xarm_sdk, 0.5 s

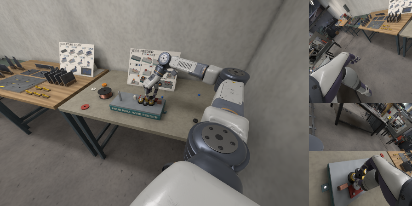R 432 -500 105, 0 0 -100, 43 90 0, 11, tips 15 29 124, 15 63 126, 7 45 62, -10 43 56, -22 42 51. L 515 366 574, 0 0 -100, -100 0 0, 96, tips 15 12 123, 21 -106 124, 4 -106 125, -13 -107 122, -28 -104 102. Base. Head -55 40. Camera 100 -69 507, 45 -63 -64, -81 -58 0
right.set_servo_cartesian([431.9, -500.2, 105.4, 179.9, 0.2, 154.7])
right.set_gripper_position(94)
right.move_thumb(15.4, 28.7, 123.8)
right.move_index(15.1, 63.2, 125.7)
right.move_middle(6.9, 45.3, 62.5)
right.move_ring(-9.7, 43.1, 55.7)
right.move_little(-22.0, 41.7, 51.2)
left.set_servo_cartesian([514.8, 366.4, 574.2, 180.0, 0.0, -90.0])
left.set_gripper_position(850)
left.move_thumb(15.0, 12.0, 123.1)
left.move_index(21.1, -105.7, 124.2)
left.move_middle(4.0, -106.2, 125.3)
left.move_ring(-12.5, -106.9, 121.5)
left.move_little(-28.1, -104.4, 102.2)
base.move(0.0, 0.0, 0.0)
head.move(-54.5, 39.6)

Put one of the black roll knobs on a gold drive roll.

right.set_servo_cartesian([431.5, -499.4, 93.5, 179.8, 2.0, 154.7])
right.set_gripper_position(0)
right.move_thumb(16.8, 44.2, 119.4)
right.move_index(18.0, 45.6, 119.9)
right.move_middle(6.9, 45.3, 62.4)
right.move_ring(-9.8, 42.5, 55.9)
right.move_little(-21.4, 41.0, 51.5)
base.move(0.0, 0.1, 0.0)
head.move(-54.4, 39.6)
